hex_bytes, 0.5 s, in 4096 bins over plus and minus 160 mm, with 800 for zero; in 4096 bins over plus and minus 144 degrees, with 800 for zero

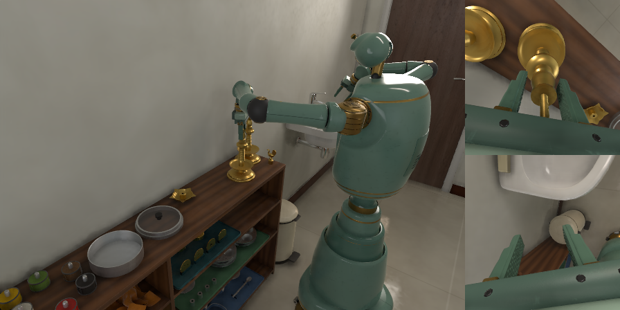R 640 545 1826, -38 86 33, 86 46 -22, 56. L 55 601 1388, 1 100 -2, -24 -1 -97, 43. Base. Camera 1621, 1 45 89, 100 -2 0

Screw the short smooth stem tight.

8008008008008008007D680A7FF7F88018024989C5800800800
